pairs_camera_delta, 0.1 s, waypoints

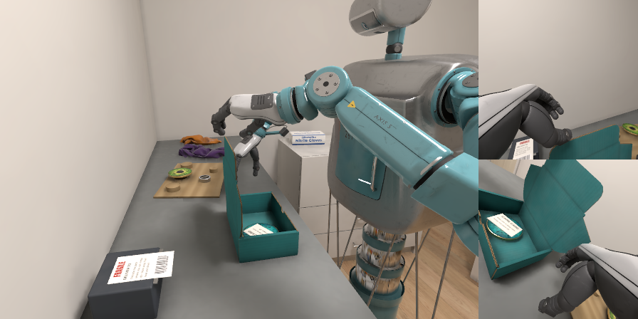R 20 53 911, 2 95 33, -83 20 -53, 68, tips 15 5 125, 21 88 125, 4 88 125. L -12 -64 594, -35 43 83, 93 25 27, 31, tips 15 -24 124, 21 -70 125, 4 -70 125. Base. Camera 443, -3 -95 -32

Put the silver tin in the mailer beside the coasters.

R: position x=-34 y=-9 z=+39 rotation rx=-0.1 ry=-0.4 rz=-0.1 grip=+1 thumb thumb_x=+0 thumb_y=-1 thumb_z=+0 index index_x=+0 index_y=+1 index_z=+0 middle middle_x=+0 middle_y=+0 middle_z=+0 | L: position x=-1 y=-1 z=+0 rotation rx=+0.0 ry=+0.0 rz=+0.0 grip=+1 thumb thumb_x=+0 thumb_y=+0 thumb_z=+0 index index_x=+0 index_y=+0 index_z=+0 middle middle_x=+0 middle_y=+0 middle_z=+0 | base forward=+0 left=+0 turn_left=+0.0
